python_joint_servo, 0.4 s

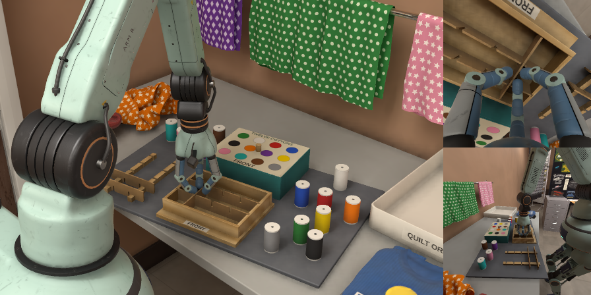R joints -16 30 126 -17 18 -68, 359 99 837, 1 -5 -100, -18 98 -5, 12, tips 0 -16 146, 11 7 146, -11 7 146. Torso joints 286. Base. Camera -447 -712 1603, 64 59 -50, 68 -74 0
arm.servo_j([-0.287, 0.530, 2.192, -0.290, 0.316, -1.193])
arm.gripper.move(0.012)
arm.move_thumb(0.000, -0.016, 0.146)
arm.move_index(0.011, 0.007, 0.146)
arm.move_middle(-0.011, 0.007, 0.146)
torso.move(0.286)
base.move(0.000, 0.000, 0.000)

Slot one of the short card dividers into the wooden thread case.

arm.servo_j([-0.294, 0.500, 2.197, -0.272, 0.340, -1.206])
arm.gripper.move(0.016)
arm.move_thumb(0.000, -0.016, 0.147)
arm.move_index(0.015, 0.008, 0.147)
arm.move_middle(-0.013, 0.008, 0.146)
